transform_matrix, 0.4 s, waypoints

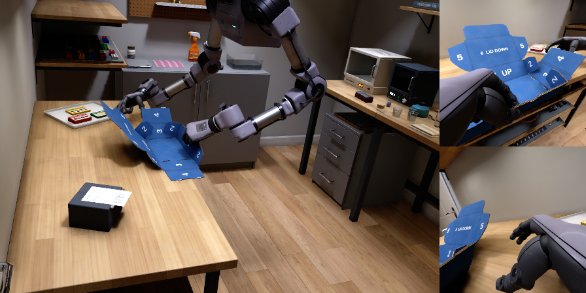R 381 -252 877, 4 84 -54, 96 12 25, 75, tips 15 2 124, 25 92 125, 5 92 125, -11 40 66, -27 37 59. L 202 46 873, -2 -55 -83, -99 13 -7, 0, tips 15 -40 124, 21 -53 126, 5 -53 125, -11 -41 64, -27 -38 58. Base. Camera 652 1407 1485, -36 -84 -40, -93 34 11
right matrix: -0.275 0.961 0.037 0.381 0.524 0.118 0.844 -0.252 0.806 0.251 -0.536 0.877; gripper: 0.075; thumb: 0.015 0.002 0.124; index: 0.025 0.092 0.125; middle: 0.005 0.092 0.125; ring: -0.011 0.040 0.066; little: -0.027 0.037 0.059
left matrix: -0.143 -0.990 -0.015 0.202 -0.824 0.128 -0.552 0.046 0.549 -0.067 -0.833 0.873; gripper: 0.000; thumb: 0.015 -0.040 0.124; index: 0.021 -0.053 0.126; middle: 0.005 -0.053 0.125; ring: -0.011 -0.041 0.064; little: -0.027 -0.038 0.058
base: 0.000 0.000 0.000

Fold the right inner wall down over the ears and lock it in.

right matrix: -0.053 0.995 0.082 0.415 0.501 -0.044 0.864 -0.230 0.864 0.087 -0.496 0.882; gripper: 0.089; thumb: 0.015 -0.006 0.124; index: 0.026 0.100 0.125; middle: 0.005 0.100 0.125
left matrix: -0.151 -0.986 -0.078 0.247 -0.819 0.169 -0.549 0.049 0.554 -0.019 -0.832 0.876; thumb: 0.018 -0.066 0.111; index: 0.020 -0.036 0.118; middle: 0.005 -0.040 0.118; ring: -0.011 -0.041 0.059; little: -0.027 -0.038 0.054
